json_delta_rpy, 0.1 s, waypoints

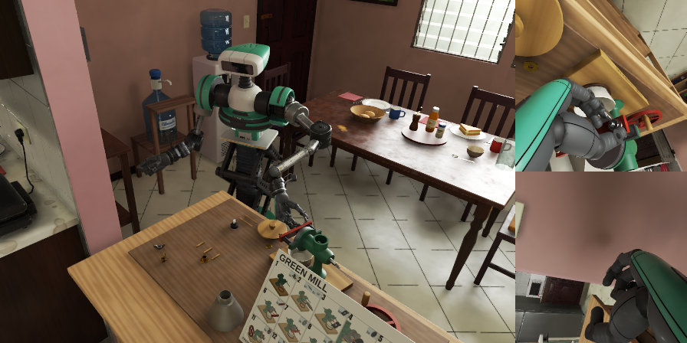R 621 -211 181, 97 24 11, 26 -89 -36, 19, tips 17 23 106, 17 70 107, 6 44 74, -10 40 66, -22 39 59. L 627 506 143, 52 86 -1, -13 9 99, 19, tips 34 -30 123, 20 -67 126, 6 -59 123, -10 -42 59, -21 -41 53. Base. Camera 1707 751 1026, -79 -32 -52, -39 92 4

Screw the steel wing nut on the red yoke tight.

{"right": {"position": {"x": -0.2, "y": -0.3, "z": -0.1}, "rotation": {"roll": 0.0, "pitch": -0.1, "yaw": 0.2}, "thumb": {"thumb_x": -0.1, "thumb_y": -0.5, "thumb_z": 0.5}, "middle": {"middle_x": 0.0, "middle_y": 0.0, "middle_z": 0.1}, "ring": {"ring_x": -0.1, "ring_y": 0.3, "ring_z": -0.9}, "little": {"little_x": 0.2, "little_y": 0.1, "little_z": -0.4}}, "left": {"position": {"x": -1.0, "y": 0.6, "z": 0.1}, "rotation": {"roll": -0.9, "pitch": -1.9, "yaw": 0.5}, "grip": 0.04, "thumb": {"thumb_x": -17.0, "thumb_y": -7.0, "thumb_z": -1.0}, "index": {"index_x": 3.0, "index_y": 7.0, "index_z": -2.0}, "middle": {"middle_x": 0.0, "middle_y": -1.0, "middle_z": 0.0}, "ring": {"ring_x": 0.0, "ring_y": -0.5, "ring_z": -2.0}, "little": {"little_x": -0.1, "little_y": -0.4, "little_z": -1.3}}, "base": {"forward": 0.1, "left": -0.1, "turn_left": -0.1}}
